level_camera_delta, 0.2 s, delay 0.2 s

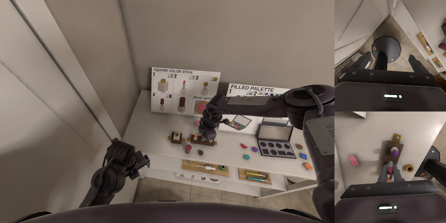R 210 738 379, 0 100 0, 19 0 -98, 16. L -134 618 153, 0 100 0, 84 0 54, 110. Base. Camera 1632, 0 80 60, 100 0 0

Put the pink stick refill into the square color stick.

R499448500500500500495 L500500500500500500500 B500500500
